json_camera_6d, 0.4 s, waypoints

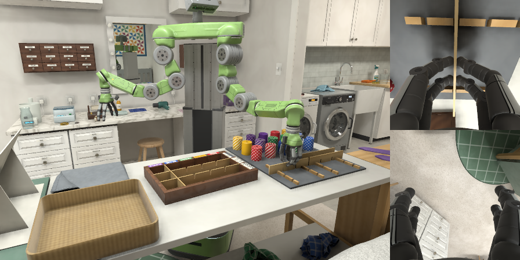R -557 -87 1668, 1 96 27, -27 27 -93, 126, tips 18 -74 147, 18 74 147, -18 74 147, -18 -74 147. L 445 153 1226, 1 96 27, 40 25 -88, 2, tips 18 9 147, 18 -9 147, -18 -9 147, -18 9 147. Base. Camera 535, -1 -96 -27
{"right": {"position": [-0.557, -0.087, 1.668], "rotation": [0.963, 0.062, -0.262, -0.269, 0.266, -0.926], "gripper": 0.126, "thumb": [0.018, -0.074, 0.147], "index": [0.018, 0.074, 0.147], "middle": [-0.018, 0.074, 0.147], "ring": [-0.018, -0.074, 0.147]}, "left": {"position": [0.445, 0.153, 1.226], "rotation": [0.917, -0.120, 0.381, 0.399, 0.245, -0.883], "gripper": 0.002, "thumb": [0.018, 0.009, 0.147], "index": [0.018, -0.009, 0.147], "middle": [-0.018, -0.009, 0.147], "ring": [-0.018, 0.009, 0.147]}, "base": [0.000, 0.000, 0.000]}

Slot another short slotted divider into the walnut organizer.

{"right": {"position": [-0.557, -0.087, 1.668], "rotation": [0.963, 0.063, -0.262, -0.269, 0.265, -0.926], "gripper": 0.126, "thumb": [0.018, -0.074, 0.147], "index": [0.018, 0.074, 0.147], "middle": [-0.018, 0.074, 0.147], "ring": [-0.018, -0.074, 0.147]}, "left": {"position": [0.445, 0.146, 1.224], "rotation": [0.917, -0.120, 0.381, 0.400, 0.246, -0.883], "gripper": 0.000, "thumb": [0.018, -0.013, 0.137], "index": [0.018, 0.020, 0.131], "middle": [-0.018, 0.018, 0.132], "ring": [-0.018, -0.016, 0.132]}, "base": [0.000, 0.000, 0.000]}
